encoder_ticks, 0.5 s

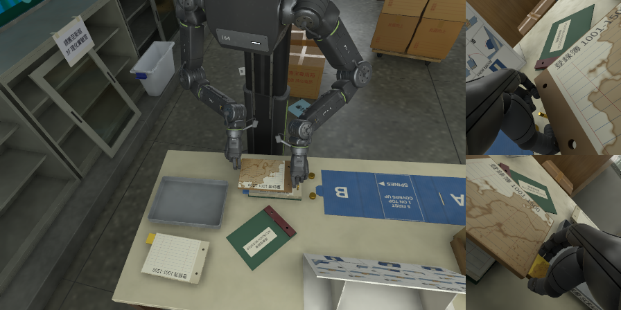R joints 12 10 -65 98 -13 -68 51, 357 72 862, 0 0 -100, 94 34 0, 31, tips 11 17 104, 19 60 105, 5 60 105, -9 36 47, -18 35 43. L joints -25 35 -14 114 -7 -55 57, 343 296 847, 0 0 -100, -94 -34 0, 27, tips 12 -12 90, 13 -66 91, 5 -36 62, -8 -33 56, -18 -33 50. Torso joints 889. Base. Camera 946 424 1720, -55 -35 -76, -45 89 -8
2180,2161,1303,3157,1899,1271,2626,31,11,17,104,19,60,105,5,60,105,-9,36,47,-18,35,43,1762,2447,1888,3343,1965,1422,2701,27,12,-12,90,13,-66,91,5,-36,62,-8,-33,56,-18,-33,50,889,0,0,2048

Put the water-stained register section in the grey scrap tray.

2241,2281,1382,3161,2052,1356,2549,16,19,42,97,18,49,102,5,51,102,-9,36,47,-18,35,43,1958,2298,1771,3251,1895,1308,2670,28,19,-10,89,13,-68,91,5,-36,62,-8,-33,56,-18,-33,50,888,0,0,2048
